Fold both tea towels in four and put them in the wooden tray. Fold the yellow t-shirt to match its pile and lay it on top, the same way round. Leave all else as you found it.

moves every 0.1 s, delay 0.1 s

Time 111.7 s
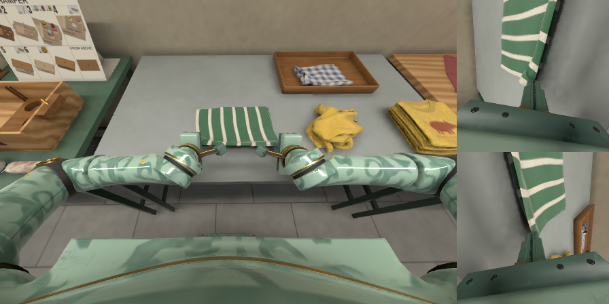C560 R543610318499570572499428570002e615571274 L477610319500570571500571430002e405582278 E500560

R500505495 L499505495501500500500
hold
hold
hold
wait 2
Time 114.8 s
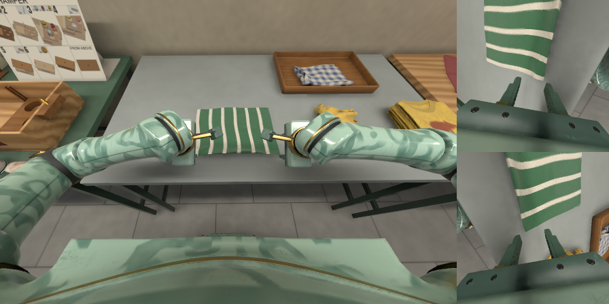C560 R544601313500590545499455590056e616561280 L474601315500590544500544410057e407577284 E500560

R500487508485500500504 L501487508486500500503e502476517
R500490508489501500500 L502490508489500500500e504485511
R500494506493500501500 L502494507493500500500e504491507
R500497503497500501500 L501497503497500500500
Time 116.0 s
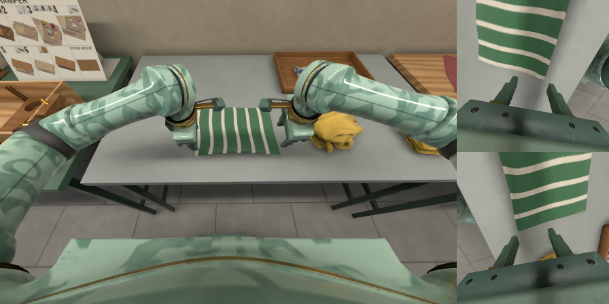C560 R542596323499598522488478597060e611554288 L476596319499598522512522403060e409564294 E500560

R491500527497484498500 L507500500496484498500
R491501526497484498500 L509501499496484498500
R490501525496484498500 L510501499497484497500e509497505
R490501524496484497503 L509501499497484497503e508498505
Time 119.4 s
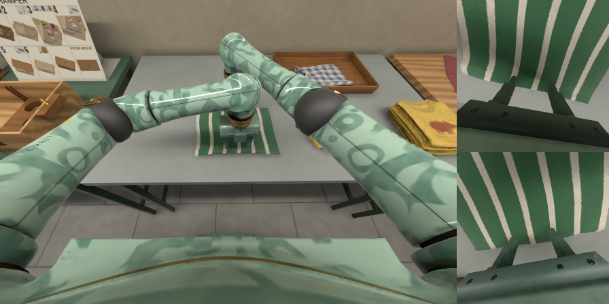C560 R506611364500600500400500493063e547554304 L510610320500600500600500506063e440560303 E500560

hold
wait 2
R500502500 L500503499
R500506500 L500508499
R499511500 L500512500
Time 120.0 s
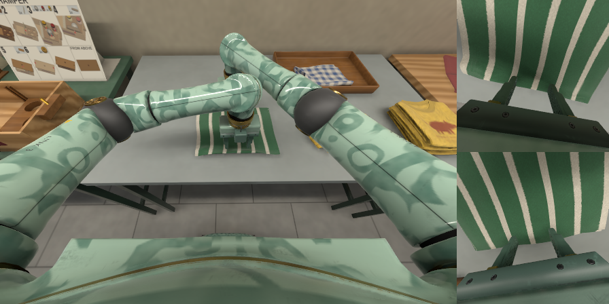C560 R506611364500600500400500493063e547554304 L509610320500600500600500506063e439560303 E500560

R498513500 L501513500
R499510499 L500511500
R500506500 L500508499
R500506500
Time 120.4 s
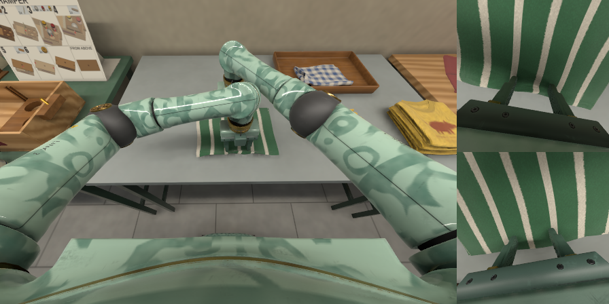C560 R505615364499600501400499493063e545555303 L510615321500600500600500506063e440563302 E500560

L499506500
hold
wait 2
R501506499500500499495 L499506500500500499495
hold
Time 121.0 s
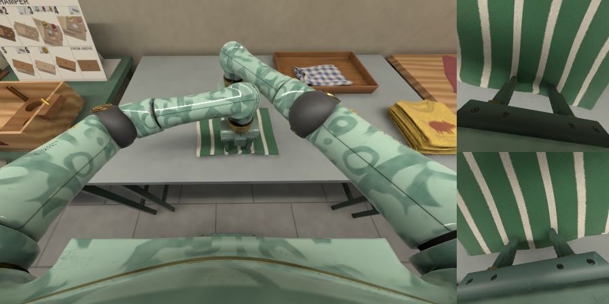C560 R505615364499600501400499493063e545556304 L510615321500600500600500506063e440564302 E500560

R501506500
hold
R501506500499500499494 L500505500500500500494
hold
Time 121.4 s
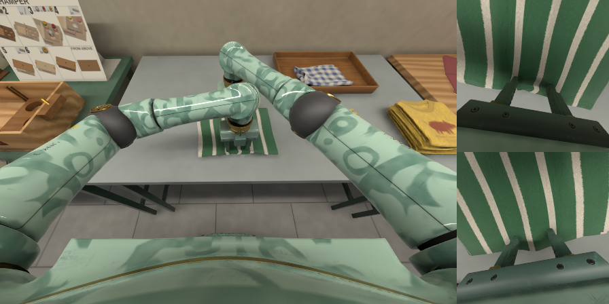C560 R505615364499600501400499493052e544555304 L510615321500600500600500506053e440563302 E500560

hold
hold
R502506499500501499494 L499505500499500500494
hold
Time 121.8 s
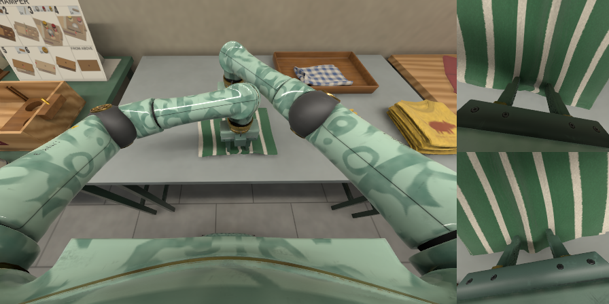C560 R505615364499600501400499493046e545556304 L510615321500600500600500506047e440563302 E500560

R502506500
R502506500499500499500
R502506500499500499494 L500505500500500500494
hold
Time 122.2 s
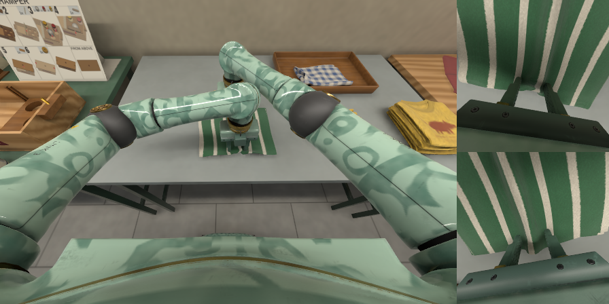C560 R505615364499600501400499493041e544555304 L510615321500600500600500506041e440563302 E500560

hold
hold
R502506499500500499494 L500505500499500500494
hold
hold
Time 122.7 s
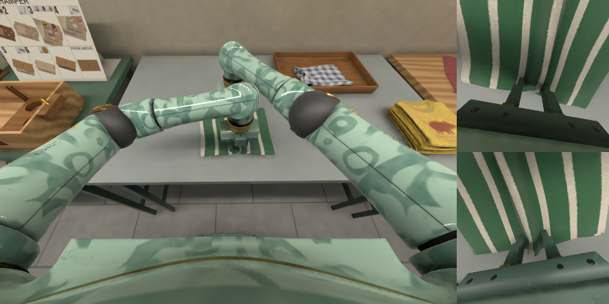C560 R505615364499600501400499493035e545556304 L510615321500600500600500506036e440563302 E500560

R502505499499501499500
R502505500499501499494 L499505500500499500494
hold
L500505500500500500500
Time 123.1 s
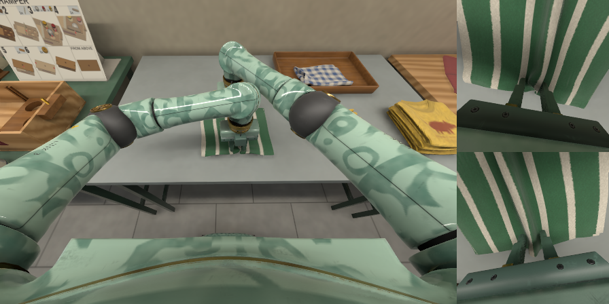C560 R505615364500600501400500493029e544555303 L510615321500600500600500507030e440563302 E500560

hold
R502505500499500499494 L499505499500500500493
hold
hold
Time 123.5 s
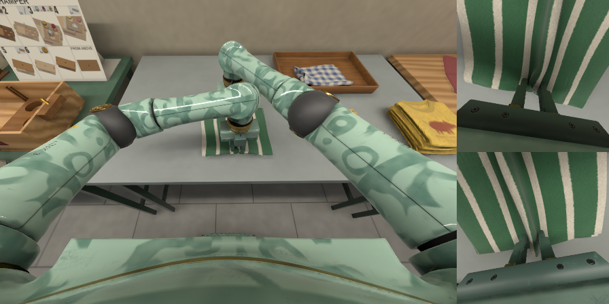C560 R505615364500600500400500493023e544555303 L510615321500600501600500507024e440563302 E500560

hold
R502505499500500500494 L500505500499500500494
hold
hold
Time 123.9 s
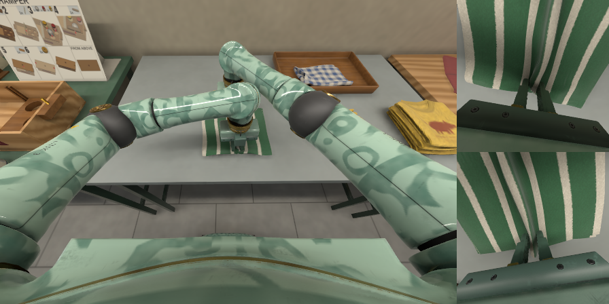C560 R505615364499600501400499493017e545555303 L510615321500600500600500507018e440563302 E500560

hold
R502505500500501499494 L500505499500500500493
hold
hold
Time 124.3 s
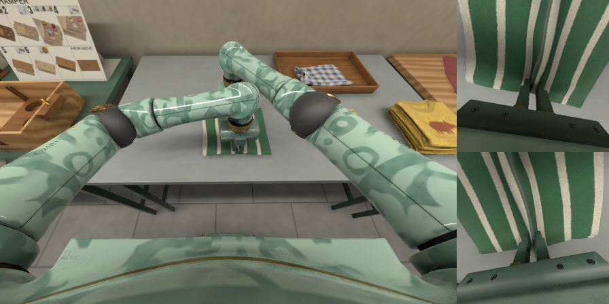C560 R505615364500600501400500493012e545556303 L510615321500600500600500507013e440563302 E500560

hold
R502505500499500500496 L500505499500500500495
hold
hold
hold
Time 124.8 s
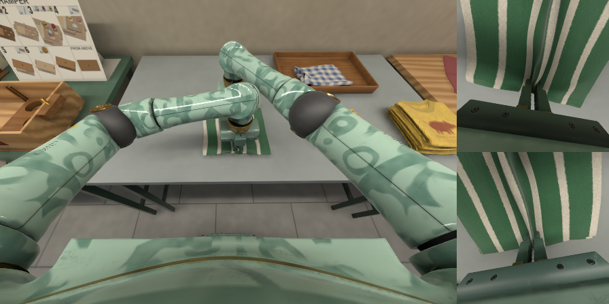C560 R505615364499600500400499493006e545555303 L510615321500600501600500507008e440563302 E500560

R502505500500500499495
hold
hold
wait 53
R501497499 L500497499
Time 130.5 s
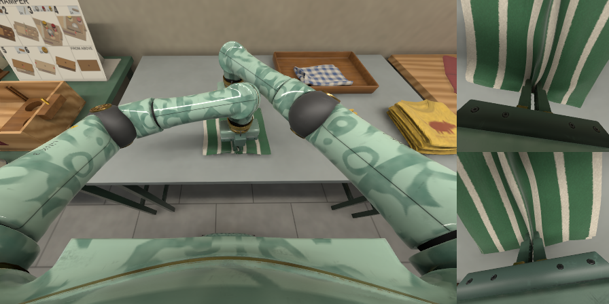C560 R505615364500600501400500493004e544555303 L510615321500600501600500507008e440563302 E500560

R501489499 L500489499
R501477499 L500478498
R500469498 L500470497500500500495
R500467498 L500468497e499480506
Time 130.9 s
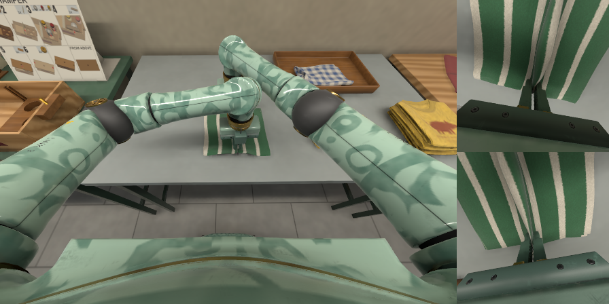C560 R505610363500600500400500493004e547554304 L510610320500600500600500507007e439559303 E500560

R501467499 L500468498e500480506
R501465499500501500500 L499466498499501500500e499476506
R500464498500503500500 L498465497499503500500e498474505
R501464497500504500500 L497466496499504500500e497474504
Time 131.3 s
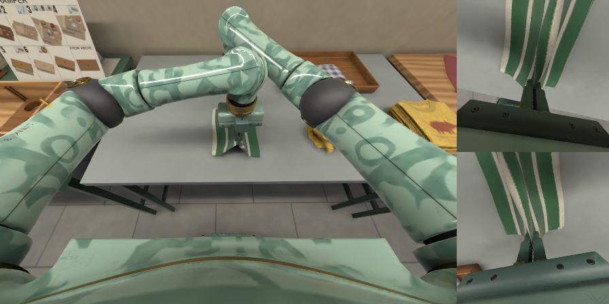C560 R506596363500600500400500494004e549549305 L509595319500600500600500506004e439549306 E500560

R502468497500504500500 L496469496500504500500e497477503
R503475499500507501500 L495475498500507501500e497482502
R504481500500511502500 L493482501500510502500e497488501
R506486500501514503500 L490488503500513502500
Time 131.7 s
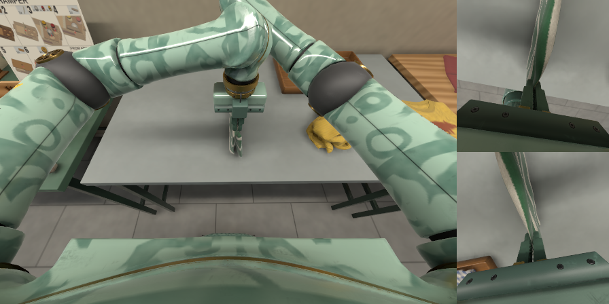C560 R506583362500600500400500501004e551543307 L508582319500600501600500498004e437539307 E500560

R509488500501516503500 L487490504500516503500
R511490499501516503500 L485491505501517503500
R511491499501516503500 L483492506501516503500
R510493500500517503500 L482493507501516503500
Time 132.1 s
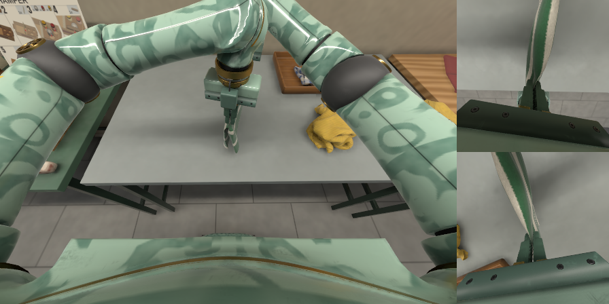C560 R510577362495600503404494526004e559542308 L501577321496600502596505473004e433536307 E500560

R510494501500517503500 L483494508501516504500
R509495501501516503500 L484495508501516504500
R509495501502516503500 L485495509501517503500
R508496501503516503500 L486496511502516503500
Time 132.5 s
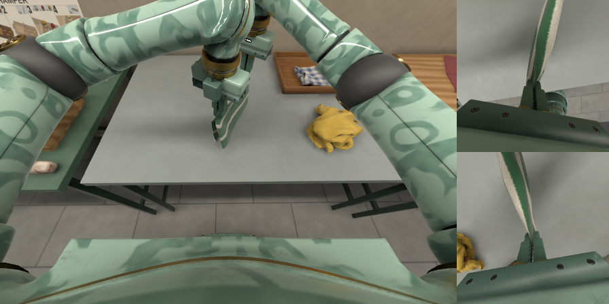C560 R514574363491599505414490550004e566542308 L494574324491599505586510450004e429535307 E500560

R508497501503516503500 L487497513503516504500
R508497502503516503500 L487497515503516504500e493498499
R508497502504516503500 L487498517503516503500e492497499
R507497502504516503500 L488498519503516503500e494501499
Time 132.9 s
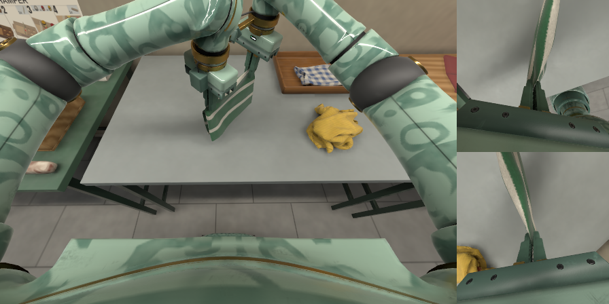C560 R517573363488599511427484566004e571542307 L489573330489599511573516433004e427535306 E500560

R507497503503517503500 L489497521503516503500e496503499
R506497503503517503500 L490497521504516504500e496503499
R505498502504516502500 L491498521504516503500e497507499
R504498501505516502500 L492498521505516503500
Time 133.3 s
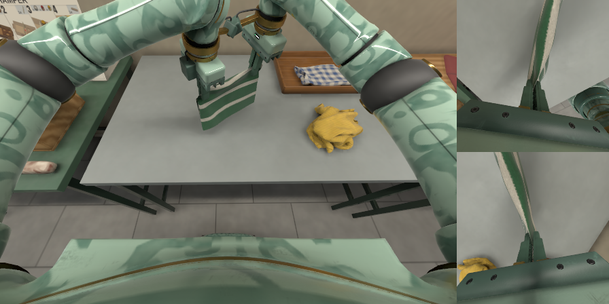C560 R520572364487597519449477583004e577543306 L483571340488597519551523417004e424537306 E500560

R503497501506516502500 L493498521506515502500
R503497501506516501500 L494498522506515501500e497512498
R502498501506516501500 L495498523506516501500
R502497501506515502500 L496498523507516502500
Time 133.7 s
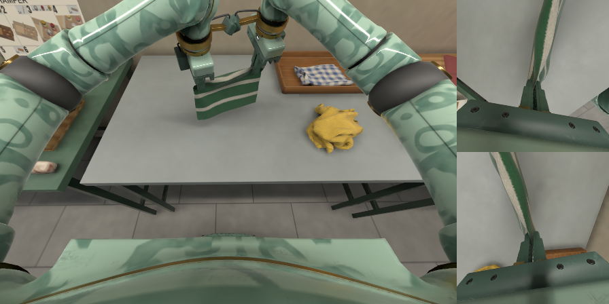C560 R521571365491595530471468590004e580543306 L480570350491595529530531409004e423543305 E500560

R502498501506515502500 L496498523507515502500
R502497500506515501500 L497498524507515501500
R501497499506515501500 L498498523507515501500
R501498500505512501500 L499499518506512501500
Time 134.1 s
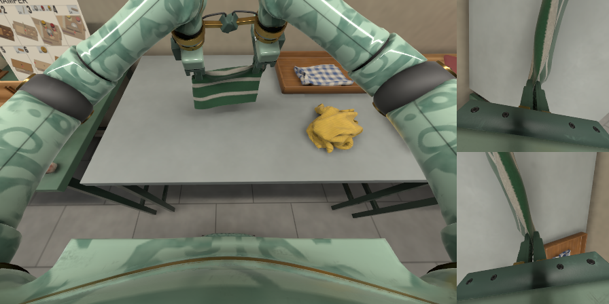C560 R522570365495592539490461591004e581543306 L479570359496592538510538408004e424549304 E500560

R501499500503508501500 L499499512504508501500
L500499506
hold
hold
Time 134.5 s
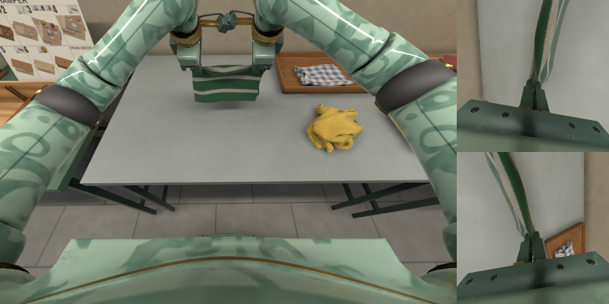C560 R522570365499590544502456590004e582542306 L478570365500590543498543410004e425552303 E500560

hold
hold
hold
hold
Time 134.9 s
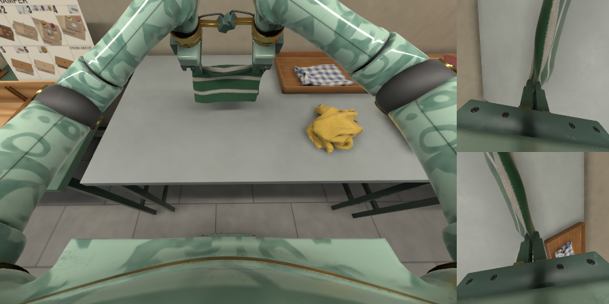C560 R522570365499590544502456590004e582542306 L478570365500590543498543410004e425552304 E500560

hold
hold
hold
hold
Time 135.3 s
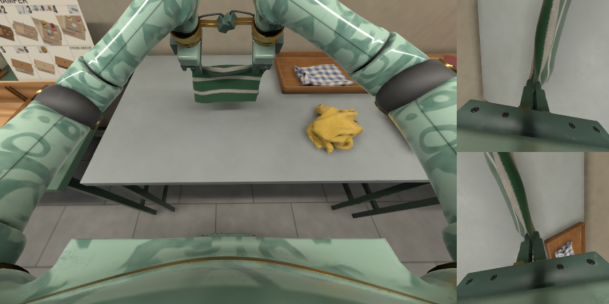C560 R522570365499590544502456590004e582542306 L478570365500590543498543410004e425552304 E500560

hold
hold
hold
hold
